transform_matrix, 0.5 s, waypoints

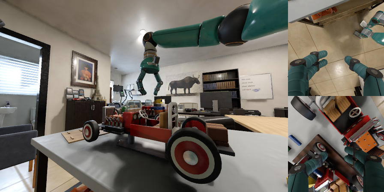R 595 -106 201, 1 1 -100, -19 98 1, 38, tips 0 -28 145, 12 28 147, -12 27 147. L 392 343 216, 0 0 -100, -87 -50 0, 39, tips 0 29 145, 12 -28 147, -12 -28 146. Base. Camera 178 -14 153, 99 -16 7, -16 -99 0
right matrix: -0.982 -0.188 0.012 0.595 -0.188 0.982 0.011 -0.106 -0.014 0.009 -1.000 0.201; gripper: 0.038; thumb: 0.000 -0.028 0.145; index: 0.012 0.028 0.147; middle: -0.012 0.027 0.147
left matrix: 0.497 -0.868 0.002 0.392 -0.868 -0.497 -0.002 0.343 0.002 0.000 -1.000 0.216; gripper: 0.039; thumb: 0.000 0.029 0.145; index: 0.012 -0.028 0.147; middle: -0.012 -0.028 0.146
base: 0.000 0.000 0.000

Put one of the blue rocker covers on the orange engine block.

right matrix: -0.808 0.589 0.014 0.619 0.590 0.808 0.006 -0.248 -0.007 0.013 -1.000 0.167; gripper: 0.025; thumb: 0.000 -0.020 0.144; index: 0.012 0.021 0.145; middle: -0.012 0.020 0.145
left matrix: 0.507 -0.862 0.001 0.392 -0.862 -0.507 0.000 0.343 0.001 -0.001 -1.000 0.216; gripper: 0.040; thumb: 0.000 0.029 0.146; index: 0.012 -0.028 0.146
